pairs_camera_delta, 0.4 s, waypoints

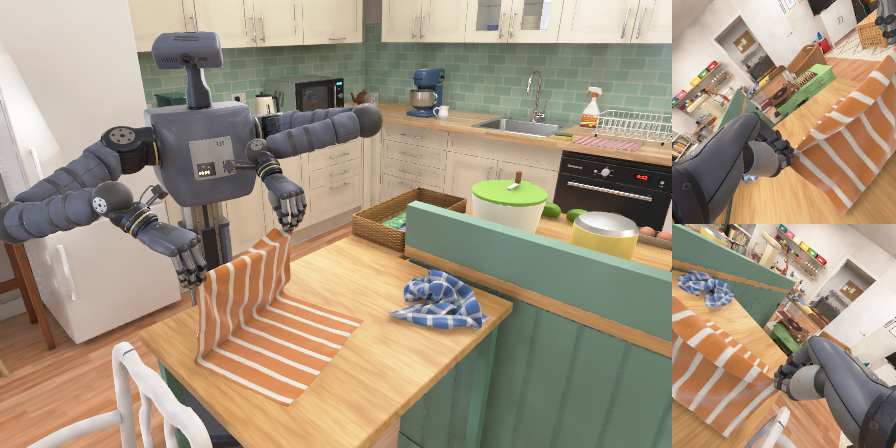R -278 107 903, 29 90 34, 90 -13 -42, 0, tips 15 40 125, 21 51 126, 5 50 125, -12 47 122, -28 49 109. L -126 5 1141, 15 98 16, -61 -4 79, 0, tips 14 -40 125, 21 -52 126, 5 -51 127, -12 -47 121, -28 -49 109. Base. Camera 679, -2 -92 -40

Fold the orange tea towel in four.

R: position x=+34 y=+26 z=-9 rotation rx=+0.5 ry=-0.5 rz=+0.8 thumb thumb_x=+4 thumb_y=+31 thumb_z=-15 index index_x=-2 index_y=-18 index_z=-8 middle middle_x=+0 middle_y=-8 middle_z=-4 ring ring_x=+0 ring_y=+0 ring_z=+0 little little_x=+0 little_y=+0 little_z=+0 | L: position x=+35 y=+26 z=-8 rotation rx=+0.7 ry=-0.2 rz=+0.6 thumb thumb_x=+4 thumb_y=-30 thumb_z=-14 index index_x=-3 index_y=+19 index_z=-8 middle middle_x=+0 middle_y=+9 middle_z=-5 ring ring_x=+0 ring_y=+0 ring_z=+0 little little_x=+0 little_y=+0 little_z=+0 | base forward=+0 left=+0 turn_left=+0.0
